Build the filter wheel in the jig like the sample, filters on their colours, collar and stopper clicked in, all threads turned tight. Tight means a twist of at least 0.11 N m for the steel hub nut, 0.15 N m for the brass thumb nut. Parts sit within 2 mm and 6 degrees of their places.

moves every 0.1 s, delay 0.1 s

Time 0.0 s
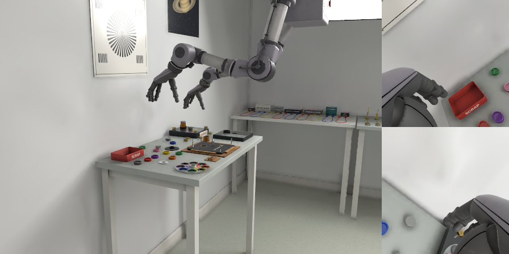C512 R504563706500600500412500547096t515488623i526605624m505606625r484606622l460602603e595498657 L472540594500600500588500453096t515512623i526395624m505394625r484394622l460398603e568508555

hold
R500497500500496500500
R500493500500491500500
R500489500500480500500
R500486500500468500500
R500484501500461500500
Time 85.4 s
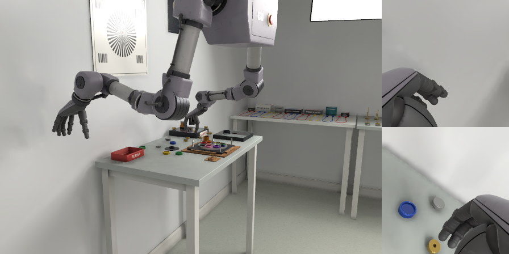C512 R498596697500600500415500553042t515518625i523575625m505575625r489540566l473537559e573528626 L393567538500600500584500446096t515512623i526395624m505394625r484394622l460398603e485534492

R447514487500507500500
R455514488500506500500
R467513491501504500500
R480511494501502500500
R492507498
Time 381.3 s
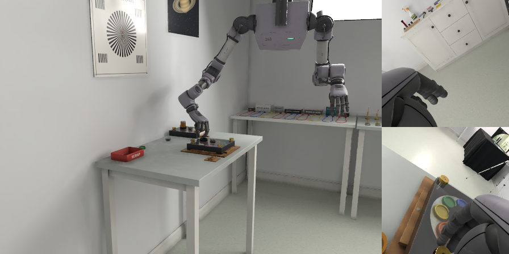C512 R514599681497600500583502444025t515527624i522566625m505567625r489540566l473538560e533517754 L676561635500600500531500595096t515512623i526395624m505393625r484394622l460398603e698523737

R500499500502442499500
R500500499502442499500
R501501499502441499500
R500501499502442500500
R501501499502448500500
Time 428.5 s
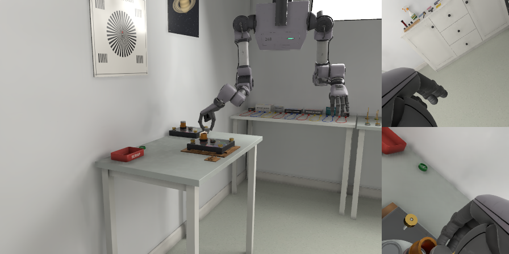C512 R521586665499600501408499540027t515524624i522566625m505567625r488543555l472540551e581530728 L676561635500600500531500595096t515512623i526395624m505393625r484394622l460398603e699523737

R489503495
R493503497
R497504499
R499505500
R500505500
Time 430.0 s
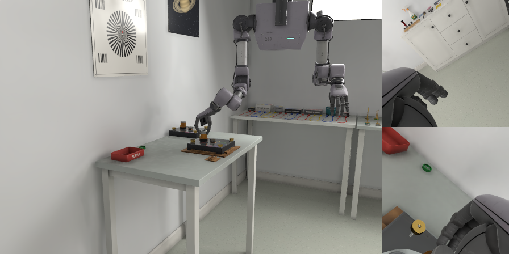C512 R516591663499600501408499540026t514524624i522564625m505566624r488543555l472540551e576530725 L675561635500600500531500595096t515512623i526395624m505393625r484394622l460398603e699523737

hold
hold
R503506502
R503502502
R502501502
R502500502
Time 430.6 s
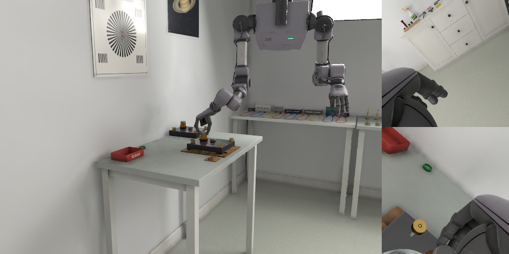C512 R516591663499600501408499539026t514524624i522563625m505566624r488543555l472540551e576530725 L675561635500600500531500595096t515512623i526395624m505393625r484394622l460398603e698523737

R502499501
R501499500
hold
Rt501524492i499489496m500487495
Rt501519494i499491497m500490496
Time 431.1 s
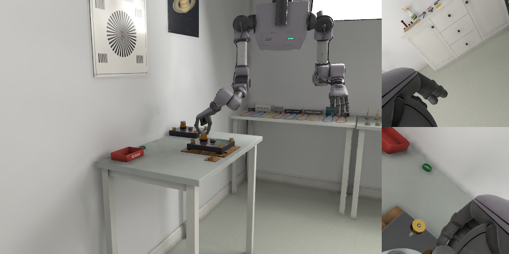C512 R516591663499600501408499539026t515525624i522564625m505567625r488543555l472540551e576530725 L676561635500600500531500595096t515512623i526395624m505393625r484394622l460398603e699523737

hold
Rt501515496i499493498m500492497
Rt500505499i500498499m500497499
Rt500500501i500501500m500499500
Rt500499500m500501500
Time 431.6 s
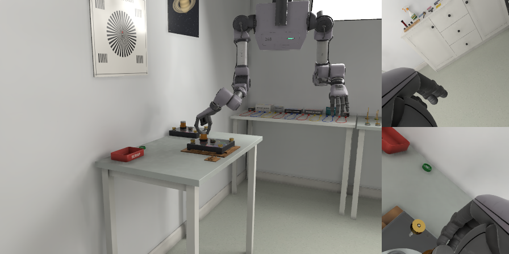C512 R516591663499600501408499539028t514523624i522565625m505568625r488543555l472540551e576530725 L676561635500600500531500595096t515512623i526395624m505393625r484394622l460398603e699523737

hold
Rt500500499i500501500m500501500
Rt500498500i500503500m500502500
Rt500494500i501509500m500507500r500499503l500499502
Ri501509500m500507500r500497506l501498505
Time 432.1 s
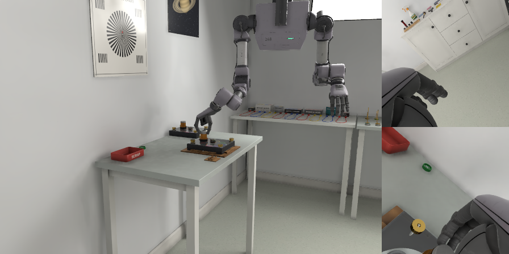C512 R517591663499600501408499539032t515522624i522568625m505570625r488543555l472540551e576530725 L676561635500600500531500595096t515512623i526395624m505393625r484394622l460398603e699523737

Rt500497500m500504500r500497507l501498506
Ri500502500r500499506l500499505
Rr500500504l500500504
R500498500r500500503
R500490500
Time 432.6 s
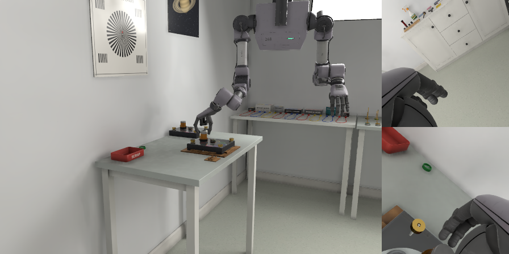C512 R517591663499600501408499539044t514517624i523576625m505576625r489540565l473538559e576530725 L676561635500600500531500595096t515512623i526395624m505393625r484394622l460398603e699523737

R500480500
R500469500
R501464500
R501469500
R500480500
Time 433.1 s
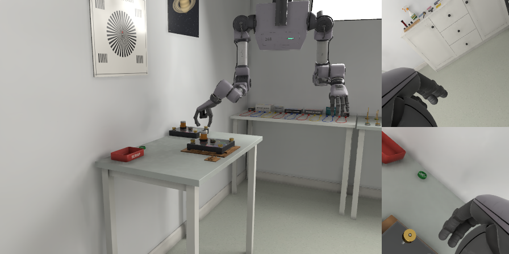C512 R517579663499600501408499539044t514517624i523576625m505576625r489540566l473538559e577530726 L676561635500600500531500595096t515512623i526395624m505393625r484394622l460398603e699523737

R500490500
hold
R500500500
hold
R500502500
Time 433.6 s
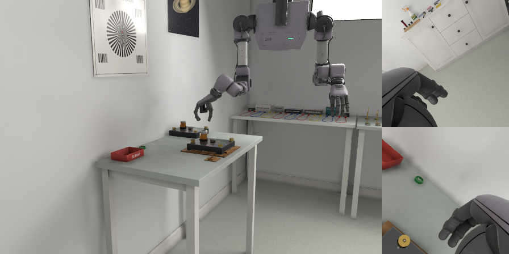C512 R517573663499600501408499539044t514517624i523576625m505576625r489540566l473538559e577530726 L676561635500600500531500595096t515512623i526395624m505393625r484394622l460398603e699523737

R500509501
R500517501
R500525501
R500528500
R500525501
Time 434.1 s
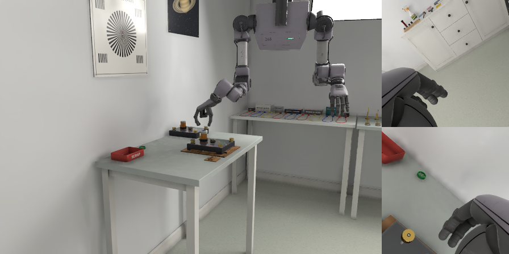C512 R517581663499600501408499539044t515517624i523576625m505576625r489540566l473538559e577530726 L676561635500600500531500595096t515512623i526395624m505393625r484394622l460398603e699523737

R499520501
R499514500
R500510499
R500507500
R500504500
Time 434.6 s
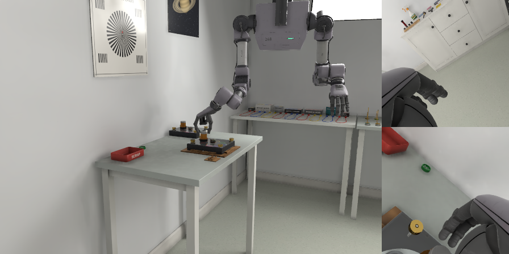C512 R517590664499600501408499540044t515517624i523576625m505576625r489540566l473538559e576530726 L676561635500600500531500595096t515512623i526395624m505393625r484394622l460398603e699523737

hold
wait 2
Rt500503500i500497500m500496500
Rt500505500i500495500m500495500
Rm500495500
Rt500504500i500496500m500495500
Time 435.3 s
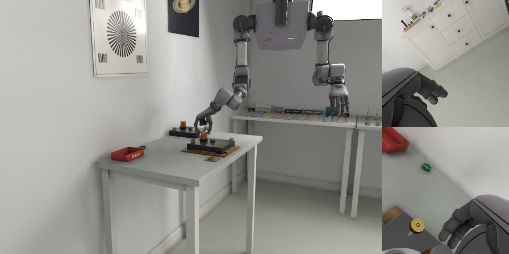C512 R517591664499600501408499539039t515519624i523573625m505573625r489540566l473538559e576530726 L676561635500600500531500595096t515512623i526395624m505393625r484394622l460398603e699523737

Rt500504500i500496500m500495500
Ri500496500m500495500
Rt500499500i500496500m500499500
Ri500496500m500500499
Rt501501500i500501500m500499499
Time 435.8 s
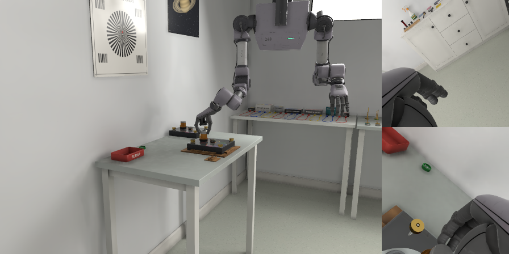C512 R517591664499600501408499539031t514521624i522567625m505568626r489540566l473538559e576530726 L676561635500600500531500595096t515512623i526395624m505393625r484394622l460398603e699523737

Rt502521495i499492498m500490497r500500499l500500499
Rt504536487i499484495m500483493r500500497l500500497
Rt504537486i499482494m500481492
Rt503537485i499481493m500480491r500500497l500500498
R500499500m500479491r500500497l500500498
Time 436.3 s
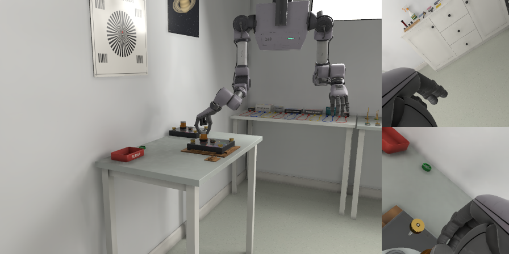C512 R517591664499600501408499539026t515525624i522566625m505567625r489540563l473538557e576530726 L676561635500600500531500595096t515512623i526395624m505393625r484394622l460398603e699523737

Rt504538484l500500498
Rt505539483i498481493r500500497l500500498
Rt505540482m500478490l500501498
Ri498480493r500501497l500501498
Rt506541481m500477489l500501498
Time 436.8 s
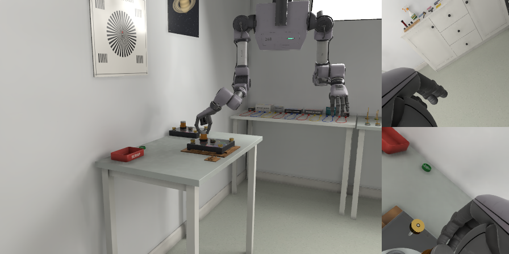C512 R517590663499600501408499539026t514526624i522566625m505567625r489540559l473538554e576530726 L676561635500600500531500595096t515512623i526395624m505393625r484394622l460398603e699523737

R500499500t506542480i498479492m500476489r500501498l500501498
R500497500t506543479r500501499
R500495500t506544478i498478491m500475488r500501499l500501499
R500494500i498477491r500502499
R500495499t506545477m500474487
